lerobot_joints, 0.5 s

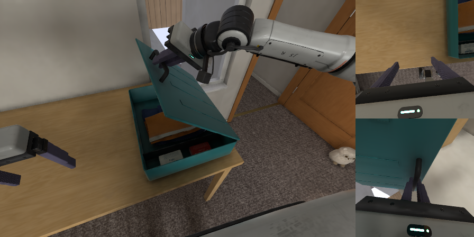R joints 89 48 -81 111 -117 47 86, 600 -73 1099, 67 52 -53, -6 75 66, 14. L joints 107 70 -99 134 89 -88 70, 364 270 978, 17 2 -99, 11 -99 0, 112. Torso joints 368. Base. Head -14 49. Camera 146 -19 1335, 64 -16 -75, -25 -97 0
{"right_j1.pos": 89.1, "right_j2.pos": 48.3, "right_j3.pos": -80.6, "right_j4.pos": 110.6, "right_j5.pos": -117.0, "right_j6.pos": 46.8, "right_j7.pos": 85.7, "right_grip.pos": 11, "left_j1.pos": 106.5, "left_j2.pos": 69.9, "left_j3.pos": -98.7, "left_j4.pos": 134.4, "left_j5.pos": 89.4, "left_j6.pos": -87.6, "left_j7.pos": 70.2, "left_grip.pos": 88, "t1.pos": 368.3, "forward.pos": 0.0, "left.pos": 0.0, "turn_left.pos": 0.0, "pan.pos": -14.3, "tilt.pos": 48.6}

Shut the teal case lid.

{"right_j1.pos": 88.4, "right_j2.pos": 38.2, "right_j3.pos": -84.7, "right_j4.pos": 109.5, "right_j5.pos": -127.3, "right_j6.pos": 55.9, "right_j7.pos": 90.0, "right_grip.pos": 0, "left_j1.pos": 106.5, "left_j2.pos": 70.0, "left_j3.pos": -98.7, "left_j4.pos": 134.5, "left_j5.pos": 89.4, "left_j6.pos": -87.6, "left_j7.pos": 70.3, "left_grip.pos": 88, "t1.pos": 368.4, "forward.pos": -0.1, "left.pos": 0.0, "turn_left.pos": 0.0, "pan.pos": -14.3, "tilt.pos": 48.6}
